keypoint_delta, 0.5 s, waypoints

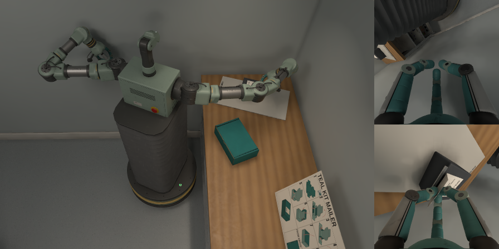R 470 1401 1271, -49 85 17, -81 -52 27, 0, tips 0 -4 145, 5 6 145, -5 6 146. L -482 1293 1382, 47 88 3, -88 47 -7, 11, tips 0 13 147, 12 -7 146, -12 -7 146. Base. Camera 2356, 0 82 57, 100 0 0

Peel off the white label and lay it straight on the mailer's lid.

R491469502537523488471483510t500526480i468478467m532478467 L502499500496503499504499500t500500500i500500500m500500500 B500500500
